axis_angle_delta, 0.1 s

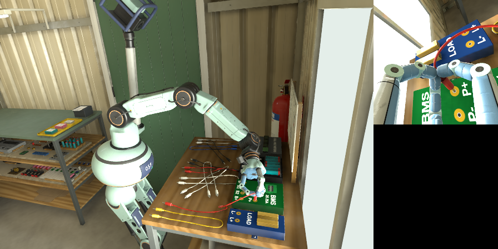R 667 -237 81, 19 -89 -42, -46 30 -83, 0, tips 0 -7 133, 9 5 133, -6 2 133. Base. Camera 714 -1019 711, -33 86 -39, 94 32 -9

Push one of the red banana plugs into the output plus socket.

position: -0.1 0.8 -0.1; rotation: 0.97 0.25 0.00 7.2; thumb: 0.0 0.7 -0.5; index: -0.9 -0.5 -0.7; middle: 1.1 -0.5 -0.8
base: 0.0 0.0 0.0
